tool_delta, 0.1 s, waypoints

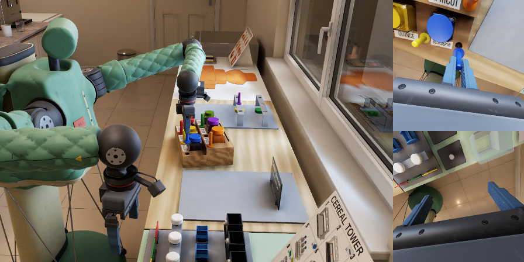R -148 569 685, 0 100 0, -17 0 -99, 110. L -27 688 1463, 0 100 0, 16 0 -99, 11. Base. Camera 860, 1 43 90, 100 -2 0

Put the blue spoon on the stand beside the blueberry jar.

R500500500500500500500 L500500531500500500489 B500499500
